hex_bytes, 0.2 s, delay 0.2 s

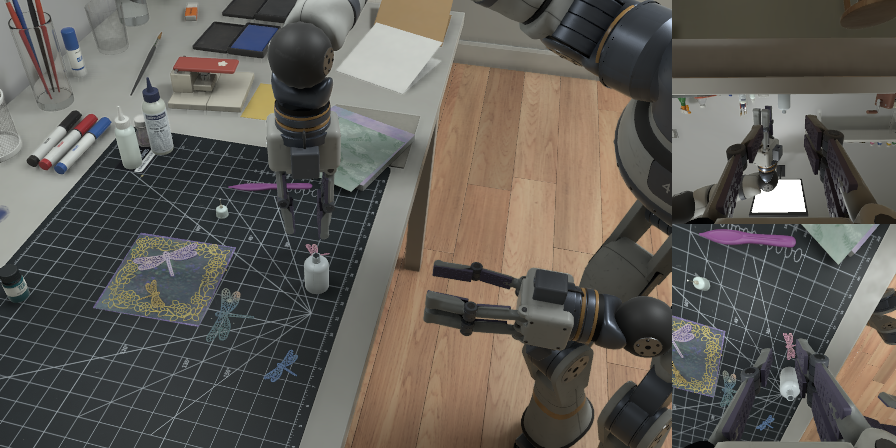R -40 581 652, -1 100 -1, 100 1 8, 30. L 128 608 553, -97 0 25, -25 0 -97, 52. Camera 648, 0 67 74, 100 0 0

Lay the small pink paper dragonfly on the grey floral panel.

7E180E8BA8037F079AC0F800800800800800800910
